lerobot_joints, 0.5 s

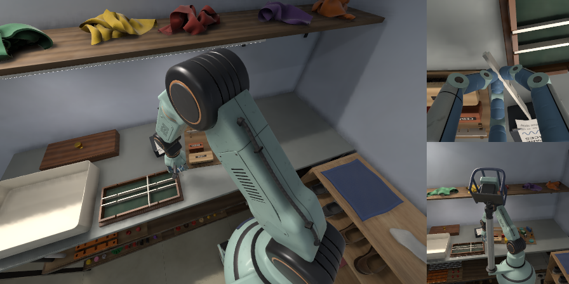R joints -29 39 108 -4 29 -17, 422 233 87, 1 0 -100, 64 76 0, 0, tips 0 -7 145, 10 5 146, -5 2 145. Torso joints 321. Base. Head -19 53. Camera 38 187 765, 57 -19 -80, -32 -95 0
{"j1.pos": -28.6, "j2.pos": 39.0, "j3.pos": 107.8, "j4.pos": -4.4, "j5.pos": 29.5, "j6.pos": -17.5, "grip.pos": 0, "thumb_x.pos": 0.0, "thumb_y.pos": -6.9, "thumb_z.pos": 145.0, "index_x.pos": 9.6, "index_y.pos": 5.0, "index_z.pos": 145.9, "middle_x.pos": -5.0, "middle_y.pos": 2.1, "middle_z.pos": 145.2, "t1.pos": 321.2, "forward.pos": 0.0, "left.pos": 0.0, "turn_left.pos": 0.0, "pan.pos": -18.5, "tilt.pos": 52.8}

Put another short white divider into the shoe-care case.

{"j1.pos": -43.4, "j2.pos": 40.7, "j3.pos": 105.7, "j4.pos": -4.6, "j5.pos": 30.4, "j6.pos": 15.7, "grip.pos": 12, "thumb_x.pos": 0.0, "thumb_y.pos": 10.8, "thumb_z.pos": 133.5, "index_x.pos": -15.9, "index_y.pos": -8.9, "index_z.pos": 126.7, "middle_x.pos": 17.8, "middle_y.pos": -10.2, "middle_z.pos": 125.8, "t1.pos": 321.2, "forward.pos": 0.0, "left.pos": 0.0, "turn_left.pos": 0.0, "pan.pos": -18.5, "tilt.pos": 52.8}
